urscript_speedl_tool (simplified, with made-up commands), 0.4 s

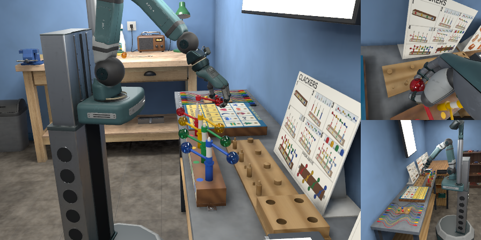R 130 356 1249, 9 95 29, 70 15 -70, 25, tips 16 24 124, 25 64 125, 7 63 125. Base. Camera 541, -1 32 95, 100 2 0

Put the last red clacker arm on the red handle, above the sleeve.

speedl(in_tool([-0.005, -0.009, -0.002, -0.03, 0.02, 0.01]), a=5)
rq_move(227)
set_thumb([0.000, 0.000, 0.000])
set_index([0.000, 0.000, 0.000])
set_middle([0.000, 0.000, 0.000])
set_base([0.000, 0.000, 0.000])
